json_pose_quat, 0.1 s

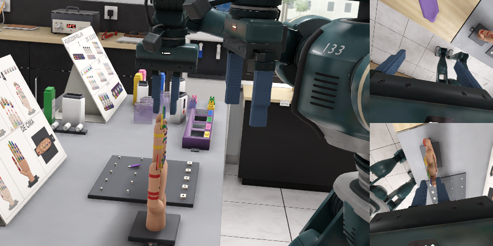R 436 33 251, -1 -1 -100, 96 -27 -1, 21. L 379 340 332, 0 0 -100, 0 -100 0, 110. Base. Camera 619 1072 512, -20 -94 -27, -98 19 7
{"right": {"position": [0.436, 0.033, 0.251], "rotation": [0.000, -0.798, -0.603, 0.005], "gripper": 0.021}, "left": {"position": [0.379, 0.340, 0.332], "rotation": [0.000, 1.000, 0.001, 0.001], "gripper": 0.110}, "base": [0.000, 0.000, 0.000]}

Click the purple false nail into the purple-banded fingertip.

{"right": {"position": [0.435, 0.030, 0.263]}}
